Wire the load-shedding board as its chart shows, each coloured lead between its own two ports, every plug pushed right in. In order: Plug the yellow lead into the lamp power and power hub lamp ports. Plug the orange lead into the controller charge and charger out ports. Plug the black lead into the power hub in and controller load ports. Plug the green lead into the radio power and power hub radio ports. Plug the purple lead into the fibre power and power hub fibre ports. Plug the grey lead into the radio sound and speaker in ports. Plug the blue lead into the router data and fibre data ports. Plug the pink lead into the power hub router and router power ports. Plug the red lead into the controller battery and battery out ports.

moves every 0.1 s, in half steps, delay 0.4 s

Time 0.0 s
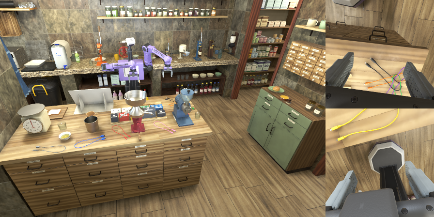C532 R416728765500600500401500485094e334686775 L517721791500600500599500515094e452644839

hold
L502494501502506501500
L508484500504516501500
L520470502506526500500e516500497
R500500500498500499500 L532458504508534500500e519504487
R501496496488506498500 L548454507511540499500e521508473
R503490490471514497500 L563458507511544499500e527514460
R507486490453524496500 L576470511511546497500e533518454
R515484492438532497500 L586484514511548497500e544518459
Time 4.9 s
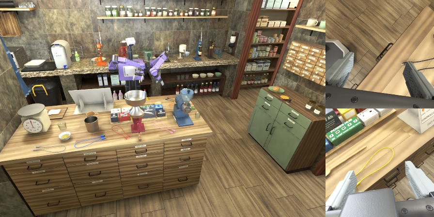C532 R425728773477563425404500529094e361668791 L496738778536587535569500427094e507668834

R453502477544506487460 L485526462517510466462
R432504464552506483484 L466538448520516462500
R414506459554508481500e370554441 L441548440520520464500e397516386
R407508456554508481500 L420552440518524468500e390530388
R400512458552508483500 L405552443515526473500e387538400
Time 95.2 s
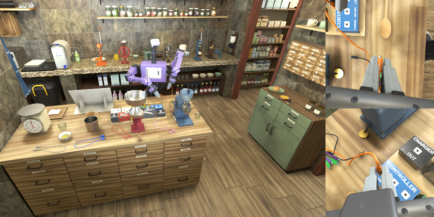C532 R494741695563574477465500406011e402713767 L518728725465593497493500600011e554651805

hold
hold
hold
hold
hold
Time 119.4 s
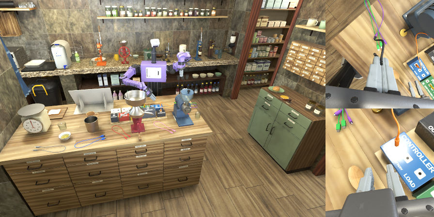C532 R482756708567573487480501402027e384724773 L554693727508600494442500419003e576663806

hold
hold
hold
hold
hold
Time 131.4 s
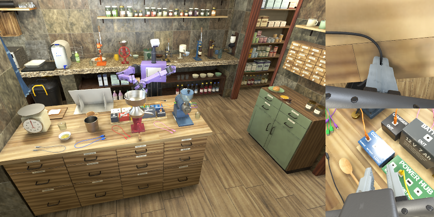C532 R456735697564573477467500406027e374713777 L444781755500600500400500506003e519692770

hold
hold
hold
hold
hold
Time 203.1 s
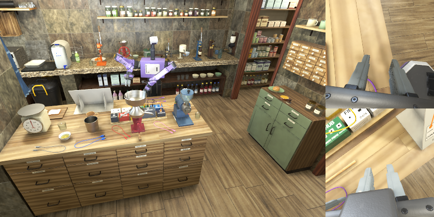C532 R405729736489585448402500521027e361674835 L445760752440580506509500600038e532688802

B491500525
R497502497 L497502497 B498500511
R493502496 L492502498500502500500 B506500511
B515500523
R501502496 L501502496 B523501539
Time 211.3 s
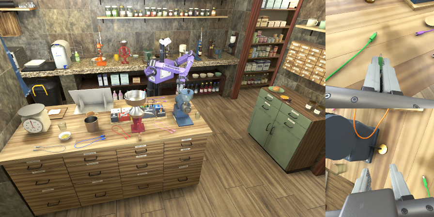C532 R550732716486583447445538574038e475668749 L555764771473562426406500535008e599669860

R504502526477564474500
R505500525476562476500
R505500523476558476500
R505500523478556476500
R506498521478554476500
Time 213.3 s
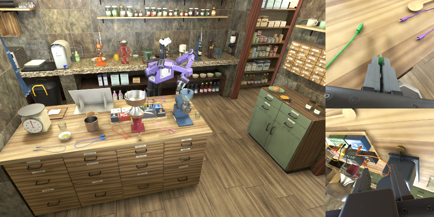C532 R553730734451570449584554493038e499670761 L552761778464566434412500548008e601667868

R487494507456564467500
R487524507458558472500e509512499
R488558505465548477500
R494600505478532485500
R500630506488518492500
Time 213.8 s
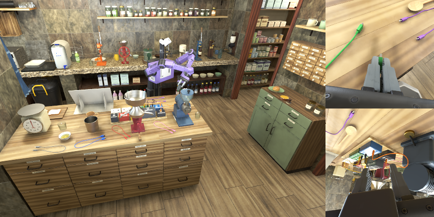C532 R552726736444567452579527445038e501670763 L552761778464566434412500548008e601667868

R506648508
R509650511
R511628512
R509600511
R507576511
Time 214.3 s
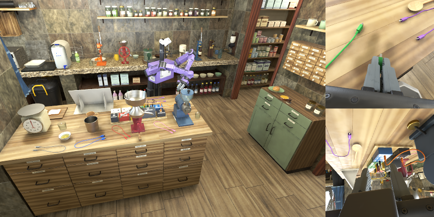C532 R550739737439566455560501420038e504678759 L552761778464566434412500548008e601667868

R506562508
R503542505
hold
R502508501
hold
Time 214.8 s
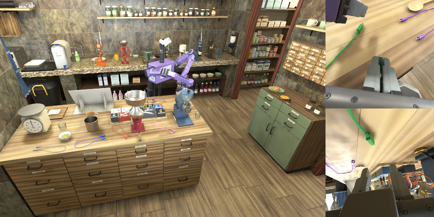C532 R552764739439565455559500419038e509694756 L552761778464566434412500548008e601667868

hold
hold
R500512506500488500487
R500526513500478500500
R501534517500474500500
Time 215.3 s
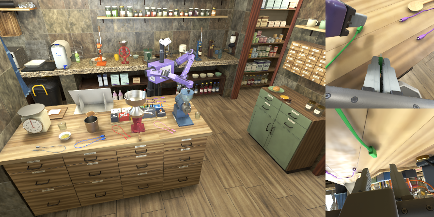C532 R553769740439566455559500420038e511698756 L552761778464566434412500548008e601667868

R500536515500476500500
R499532510500484500500
R497530503500490500500
R496526499
R496522499
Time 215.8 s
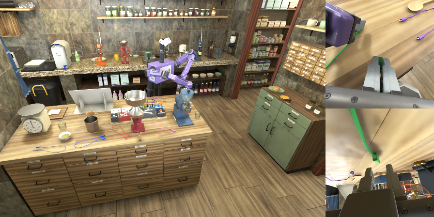C532 R553773742444566449568500426025e510699755 L552761778464566434412500548008e601667868

hold
R498506499
R498504499
R498504499500500500475
hold
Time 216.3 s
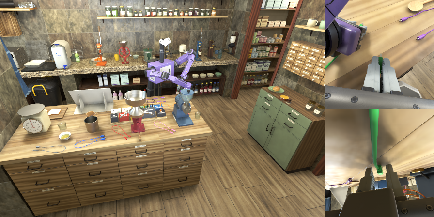C532 R553779742447565446572500430025e510702754 L552761778464566434412500548008e601667868

hold
hold
hold
hold
R499492497
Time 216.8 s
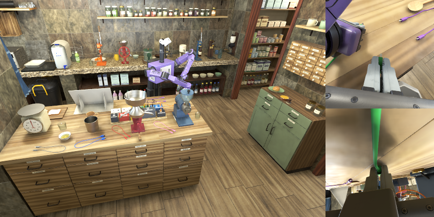C532 R552779742447565446572500430008e510702754 L552761778464566434412500548008e601667868

R499476497
R497446497
R492422493504500499500
R476416476516506495500
R460422454532510491500
R455424438544512480500
R458422434551508472500
R469412444550504461500
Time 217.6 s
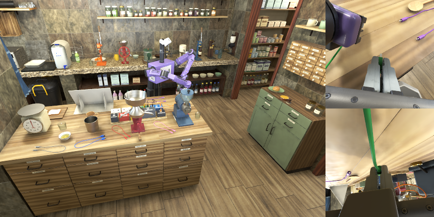C532 R552772742448566446572500431008e508698753 L552761778464566434412500548008e601667868

R478406457545500455500
R489406469538498451500
R495414477534496452500
R500430487529494455500
R502446494523494459500
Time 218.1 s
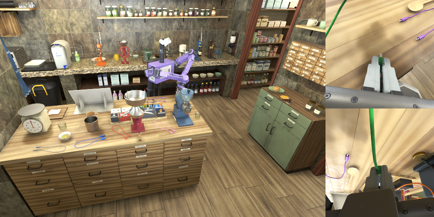C532 R544754730460587473569510429008e487689741 L552761778464566434412500548008e601667868

R503466499515494471500
hold
hold
hold
hold
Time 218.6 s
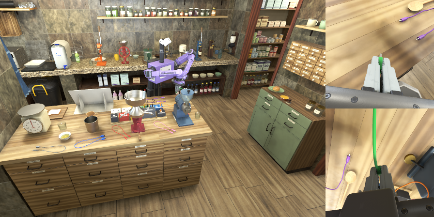C532 R543739727491599493574502433008e466690735 L552761778464566434412500548008e601667868

hold
hold
hold
B499500502
B494500506
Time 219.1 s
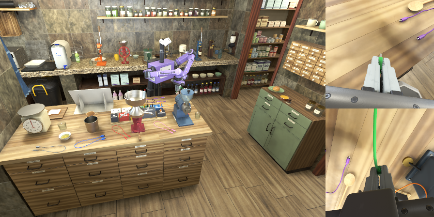C532 R543737727495600495575500433008e463691735 L552761778464566434412500548008e601667868

B487500513
B481500523
B475499534
R500496506 L500498506 B468498542
B462498548
B457497552
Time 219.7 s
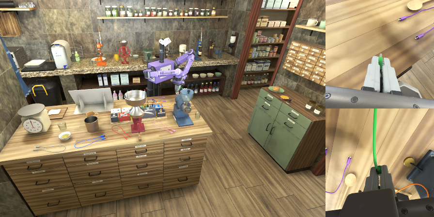C532 R543738728495600495575501434008e462691737 L551762780464566434412500548008e599667870

B452496557
B447495561
B442495563
B438494564
R497498501 B435494566
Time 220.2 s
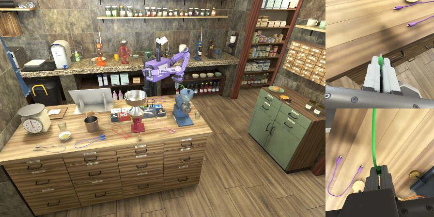C532 R545737746495600494581501442008e464691746 L548761798471566431408500538008e584667896

B432494567
B429493568
B428493569
B427493568
B426494567
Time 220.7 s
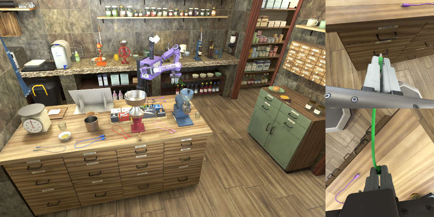C532 R546737785497600493593501464008e467691764 L536761836489566426401500514008e550667937

B426494568
B427494568
B429494568
B430494565
B432494563
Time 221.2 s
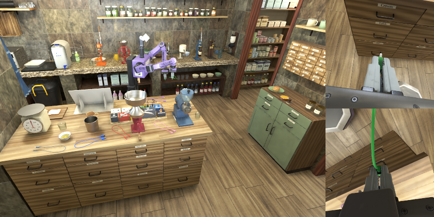C532 R533737828499600493600501490008e463691786 L510761874510566426401500487008e496667975

L501500498 B435495559
B439496555
B443496551
B447496548
R503502499 B451497542
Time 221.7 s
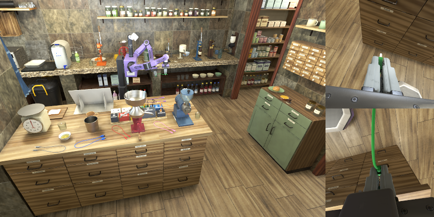C532 R513737861501600492599501514008e454691806 L479761901527566430407500464008e435667997

B456498535
B462498530
B468499526
L504502499 B474499519
R504502499 L504502499 B480499513
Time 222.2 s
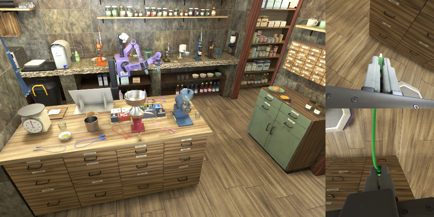C532 R485737888502600493593500538008e443691820 L443761919543566439418500442008e384667999

B486500508
B492500503
B498500500
B503500496
R502502501 B506500491
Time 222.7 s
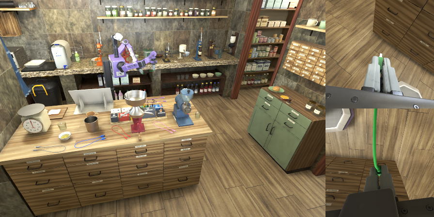C532 R470737898503600493588500548008e435691825 L425761924550566444425500434008e357667999

B509500486
B512500480
L501500498 B515499474
B518499468
R503500497 B521499463
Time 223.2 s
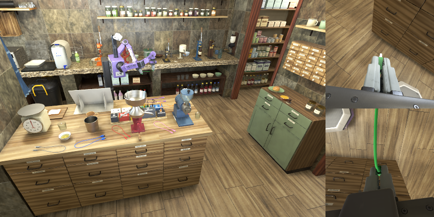C532 R469737896503600493589500547008e433691823 L424761922549566443424500435008e358667999

L503500499 B523499458
R501500498500502500500 L501500498500502500500 B525499452
B528499447
B531499442
B532498437
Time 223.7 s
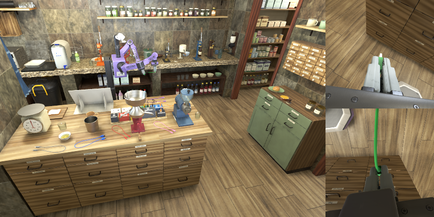C532 R477737881502600493594500535008e432691813 L435761912541566438417500445008e379667997

R503502499 B534498432
B536498430
B537498427
R499500497 B538497422
L499500497 B540497420
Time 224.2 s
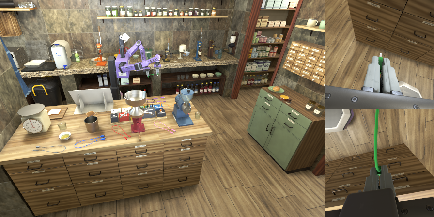C532 R486737853501600493599500513008e427691796 L452761893526566430406500465008e416667988

B541497419
B541497418
B542497416
B542497415
B542496415
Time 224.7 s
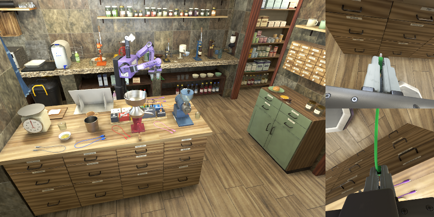C532 R487737814498600493599500484008e415691777 L467761862505566425400500493008e459667964

B541496415
B541496418
B540497420
B539497423
B538497424
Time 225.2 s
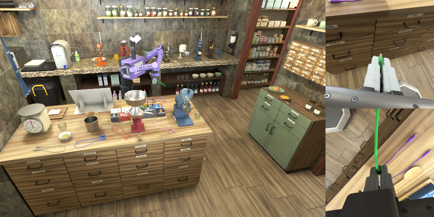C532 R477737773496600494589500454008e396691760 L472761825481566428403500525008e497667924

B537497426
B535497430
B533497435
R499498502 L499498502 B531497440
B529498445
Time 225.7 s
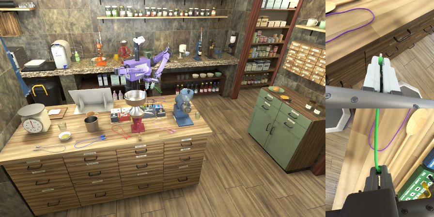C532 R454737738494600495570500429008e374691751 L466761789460566437415500553008e520667876

B527498450
B524498454
B521498460
B519499466
R501498503 L501498503 B516499471
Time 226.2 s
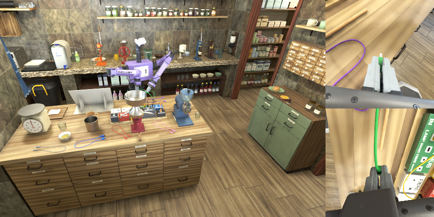C532 R428737716494600497550500413008e354691749 L452761762445566449432500573008e527667833

B513499476
B510499481
L501500503 B507499486
R501500503 L501500503500498500500 B504499491
hold
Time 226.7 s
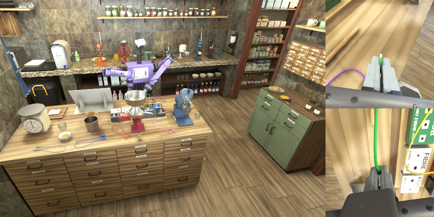C532 R410737706493600498536500407008e342691750 L441761748438566458444500583008e525667806

hold
hold
hold
hold
hold
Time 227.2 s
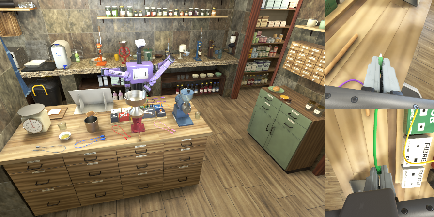C532 R405737703493600498532500405008e339691750 L438761744437566460447500585008e524667798

hold
R502498501
hold
hold
hold
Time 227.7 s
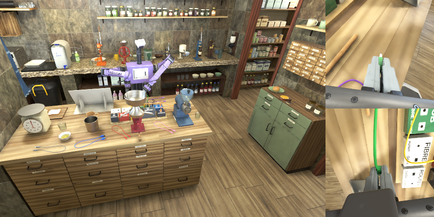C532 R405737703493600498532500405008e339691750 L438761744437566460447500585008e524667798

B500500500
R502500501501500498500 L510498503501502498500
R504500501502500494500 L535492509503508497500
R516502501505502485500 L562478509504514493500
R539504502508504473500 L585452497504516493500
R566508497513506460500 L592426481505518491500
R587516489515508452500 L585404462505516491500
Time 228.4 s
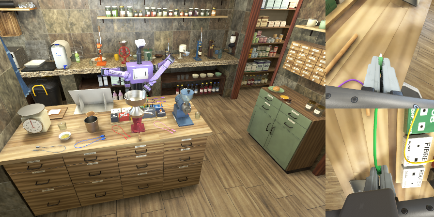C532 R405737703493600498532500405008e339691750 L438761744437567461448500585008e524667798

R600522475515508446500 L570396449505516491500e531500547
R604528461515508444500 L549398442504514493500
R605534447513508443500 L534412446504512495500
R600538435513510443500 L519432458501510496500
R590542426513510445500 L511456472501508496500
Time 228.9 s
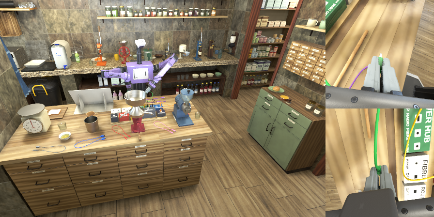C532 R416739703516599505529501404008e339696748 L455749741437571470457500590008e536668811

R574548416512510449500 L505476485
R557556419509508459500
R539560437505506472500
R526558458 L500498500
R515548478
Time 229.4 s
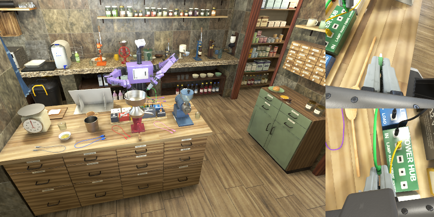C532 R436746691551585513524501403008e348709743 L461734732437574476464500593008e537667813

R507536490
hold
hold
hold
hold
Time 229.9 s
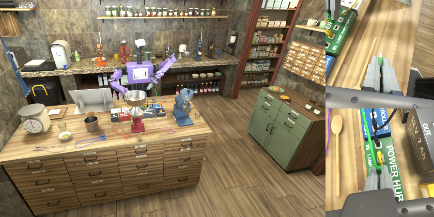C532 R443757681564575514521501402008e358719741 L461733732437574476464500593008e537667813

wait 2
R500502500
R500506500
R500508500500498500500
R502510501
R502510501
R500510500
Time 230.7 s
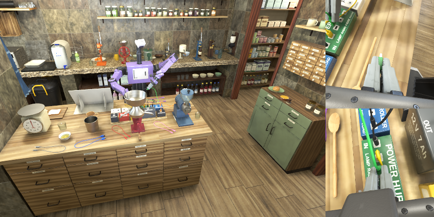C532 R443759680564575514521500402008e359720741 L461733732437574476464500593008e537667813

R500512500
R500512500
R500514500
R500516500
R500518500
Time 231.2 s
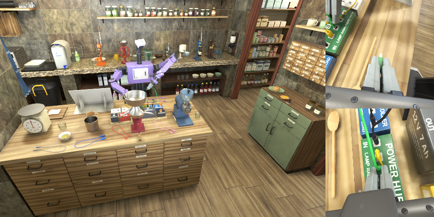C532 R443760680564575515522500402008e359720741 L461733732437574476464500593008e537667813

R500520500
R500524500499500502500
R500526500
R500528500
R500528500
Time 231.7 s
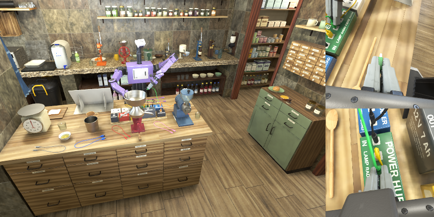C532 R443762680565575514522500402008e359721741 L461733732437574476464500593008e537667813

R500526500
R501502498500500500500
R501502498501500503500
hold
hold
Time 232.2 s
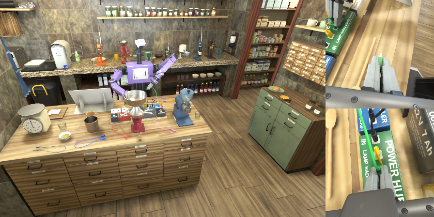C532 R443764680565575514522499402008e359722741 L461733732437574476465500593008e537667813

hold
hold
R500502500499500502519
hold
R502502501
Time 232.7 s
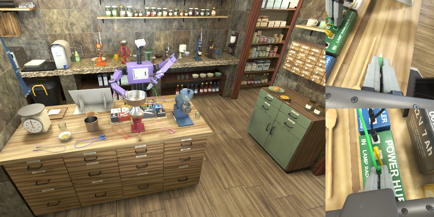C532 R443764680565575514522500402008e359722741 L461733732437574476464500593008e537667813

hold
hold
R499494497
R499484497
R497474497
R497468497
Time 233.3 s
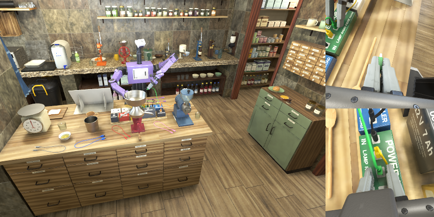C532 R443764680564575514522499402027e359722741 L461733732437574476464500593008e537667813

R494452494
R492428491502500501500
R488398490
R488374490
R489356496
